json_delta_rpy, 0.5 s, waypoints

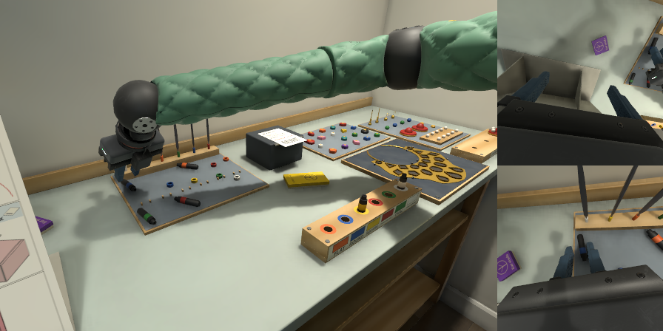R 911 74 54, 57 12 -81, 20 -98 0, 26. L 818 333 237, 0 0 -100, 0 -100 0, 110. Base. Camera 297 182 349, 73 -52 -45, -58 -81 -1

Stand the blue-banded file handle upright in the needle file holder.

{"right": {"position": {"x": -2.6, "y": -2.3, "z": -28.4}, "rotation": {"roll": 0.2, "pitch": -0.5, "yaw": 0.5}}, "left": {"position": {"x": 0.0, "y": -0.2, "z": 0.1}, "rotation": {"roll": 0.1, "pitch": 0.0, "yaw": 0.0}}}
